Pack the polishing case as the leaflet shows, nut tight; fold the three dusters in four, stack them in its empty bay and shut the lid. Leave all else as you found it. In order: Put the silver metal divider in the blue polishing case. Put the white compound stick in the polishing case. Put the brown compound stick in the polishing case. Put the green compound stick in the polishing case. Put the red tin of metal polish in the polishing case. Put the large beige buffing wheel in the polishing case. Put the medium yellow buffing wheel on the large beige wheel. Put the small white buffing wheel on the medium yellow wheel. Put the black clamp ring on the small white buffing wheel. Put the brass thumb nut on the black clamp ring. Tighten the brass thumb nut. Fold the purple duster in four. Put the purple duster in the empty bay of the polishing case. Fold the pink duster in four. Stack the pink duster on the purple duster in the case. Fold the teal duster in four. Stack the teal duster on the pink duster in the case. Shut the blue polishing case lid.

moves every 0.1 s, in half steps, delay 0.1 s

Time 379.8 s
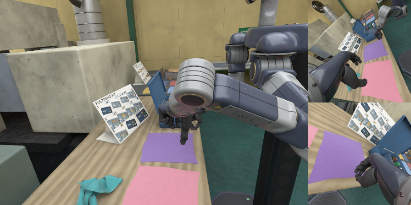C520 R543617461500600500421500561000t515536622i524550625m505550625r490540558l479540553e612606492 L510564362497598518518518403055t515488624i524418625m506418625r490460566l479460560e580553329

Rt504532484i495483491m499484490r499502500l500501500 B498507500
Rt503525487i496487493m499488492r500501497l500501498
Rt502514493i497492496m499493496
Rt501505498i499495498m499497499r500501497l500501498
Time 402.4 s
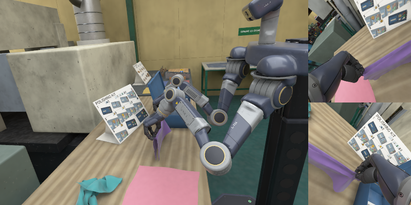C520 R499610497500600500402500517000t514538625i522551626m502549626r487547622l472549609e577609470 L488610437500600500599500483000t515458622i522453624m503450627r488453621l472451609e540592366

R540500495 L539500492498500498500
R542498495500500498500e522508495 L543498493
R544498495498500498500 L543498493
R544500495 L543498493500500498500
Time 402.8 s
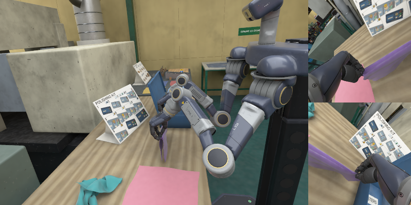C520 R506610495501600500402501518000t514538625i522551626m502549626r487547622l472549609e582612470 L496610436501600500599499483000t515458622i522453624m503450627r488453621l472451609e542594364

R544500497500500498500 L543500491
R542500495 L543500491498498498500
R542500495498500496500 L543500493
R544502495 L543502493498500496500e506504494
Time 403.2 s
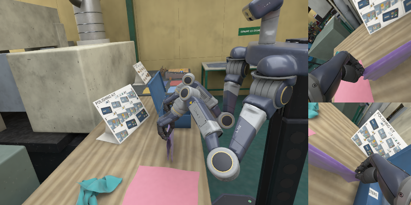C520 R515610494502600500402502518000t514538625i522551626m502549626r487547622l472549609e587614471 L505610434502600500599498483000t515458622i522453624m503450627r488453621l472451609e545596363

R544502495 L541502493498500496500
R542504495500500496500 L541504493
R542504495 L543504493498500496500
R540506497500500496500 L539506492
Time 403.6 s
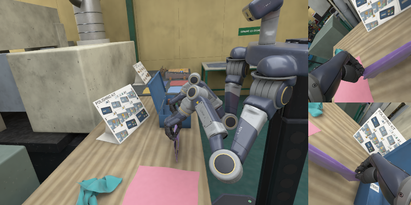C520 R524610492504600499402504518000t514538625i522551626m502549626r487547622l472549609e593617473 L514610433504600499599496484000t515458622i522453624m503450627r488453621l472451609e547598362

R528510498498500496500 L526510496498500496500
R512512501 L512514499
R494518504500498496500 L494518500498500496500
R480522505500498496500 L478522503498500496500
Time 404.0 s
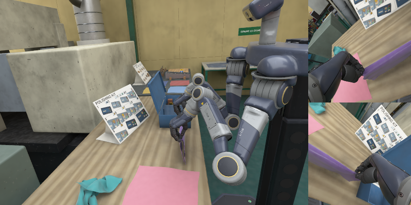C520 R530612492506600498402507518000t514538625i522551626m502549626r487547622l472549609e597619476 L519612432507600499598493483000t515458622i522453624m503450627r488453621l472451609e550600362

R472524506498500496500 L470524504498500496500
R469524508 L468524504
R469524508500500498500 L470524504500500498500e498496498
R471524508500500496500 L470524504500498496500e496494500
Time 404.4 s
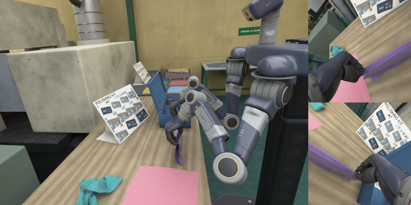C520 R524617492510600498402510517000t514538625i522551626m502549626r487547622l472549609e595619475 L513617433510600498598490483000t515458622i522453624m503450627r488453621l472451609e550601362

R469524508 L468524504
R469526508500500498500 L468526506498500498500
R469526508498500498500 L470526506498500498500
R469524508498500498500e481490489 L468524504500500498500
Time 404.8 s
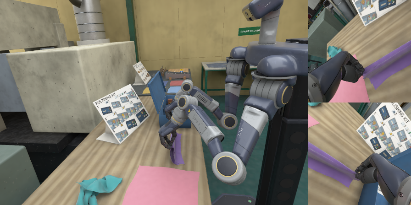C520 R517623494513599498402513517000t514538625i522551626m502549626r487547622l472549609e592617475 L506623434512599497598487484000t515458622i522453624m503450627r488453621l472451609e549600363

R469524508500500498500 L468524504500500498500
R470524506500500498500 L468524504498500498500
R469524508500500498500 L470524504498500498500
R469524510500500498500 L468524504500500498500
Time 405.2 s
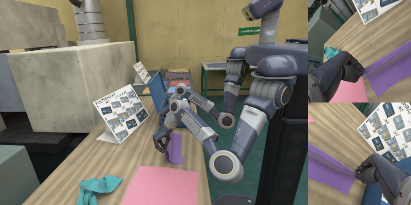C520 R510628495515599497403515517000t514538625i522551626m502549626r487547622l472549609e588616473 L499628435515599497597485484000t515458622i522453624m503450627r488453621l472451609e548600365

R469524510500500498500 L468524504500500498500
R467524508500500498500 L468524504
R467524508 L468522504498500498500e483490509
R467522508500500498500 L466522504e483488511
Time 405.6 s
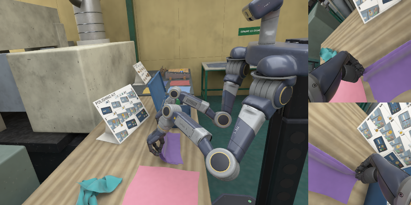C520 R502633496517598497403518517000t514538625i522551626m502549626r487547622l472549609e583614473 L492633436517599497597483483000t515458622i522453624m503450627r488453621l472451609e546599367

R467520510 L466522504e485490513
R467520508500500500500 L468522504500498498500
R471520508 L468520504
R473518508500500500500 L470518502
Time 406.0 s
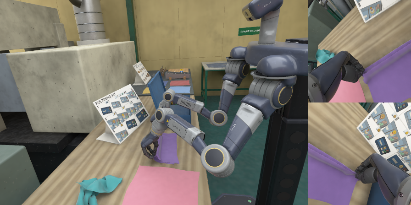C520 R495638497519598496403519517000t514538625i522551626m502549626r487547622l472549609e578611473 L485638438519598497597481484000t515458622i522453624m503450627r488453621l472451609e542597370

R477516509 L476514502498500500500
R482514507500500500500 L480512501
R486510505 L484510501500500500500
R490508505 L488508499
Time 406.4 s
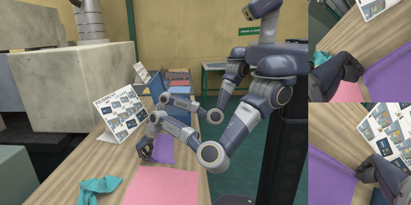C520 R489641498520598496403520517000t514538625i522551626m502549626r487547622l472549609e574609474 L479641439520598496597480484000t515458622i522453625m503450627r488453621l472451609e540596372

R496504504500500500500 L494506498
R500502502
hold
hold
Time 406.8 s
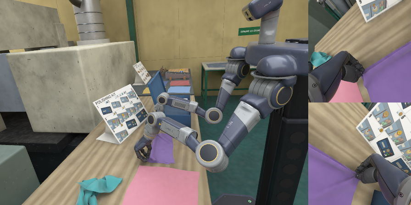C520 R487643499520598496404520517000t514538625i522551626m502549626r487547622l472549609e573608474 L477642439520598497597480484000t515458622i522453624m503450627r488453621l472451609e539596373

hold
Rt506537481i497480490m503490494r500502501l500502500 Lt505474486i497516491m502511493r500497501l499498500
Rt503516493i499497498m502503498r500508500l498511501 Lt502492496i499500499m501496498r500491501l498491501
Rt501489499i499517500m500519500r498524502l499523501 Lt501515502i501481502m501484500r499476501l498480501
Rt501479500i499522500m502523500r499527501l500524500 Lt501525503i500477501m501476500l500478500
Rt501475500i499521499m502521499r501519500l502517499 Lt501529503i499475499m502479499r500486500
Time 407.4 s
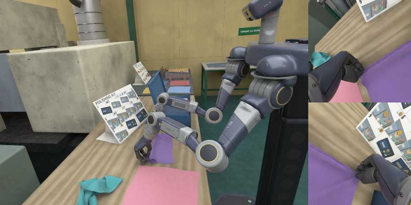C520 R487643499520598496404520517000t515540624i522555626m502555626r487556622l470559610e573608474 L477642439520598497597480484000t515457621i522448625m503445626r487444622l470442610e539596373

R502500498500500500500t500485500i500513499m502512499r502508498 Lt500516501i499485499r501490499l501491499
Rt500495500m501504500r501502499l501504499 Lt500505500i499494499l501494499
R502498500i500501500m500501500 Li500499500m500499500
R502498500t500501500r500501500 Lt500499500
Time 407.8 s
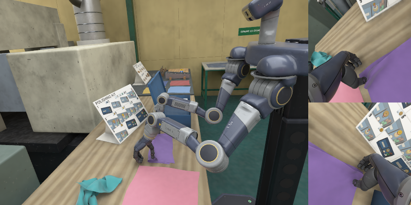C520 R487643499520598496404521517043t515517624i521575625m504576625r488575622l472576609e573608474 L477643439520598496597480484044t515483624i521424625m504424625r488426622l471425609e539596373

hold
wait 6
R502496500 L502496502
R500492500 L500492502
R500486502 L500488500
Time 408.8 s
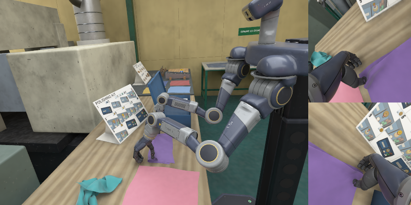C520 R487643499520598496404521517042t515518624i521575625m504575625r488576622l472578609e573608474 L477643439520598496597480484043t515482624i521424625m504424625r488424621l472423609e539596373

R500482502 L500484500
R504478500500498502500 L500480498500502502500
R508476499500498504500 L504476496500504504500
R512472497502496506500 L506474494502506506500
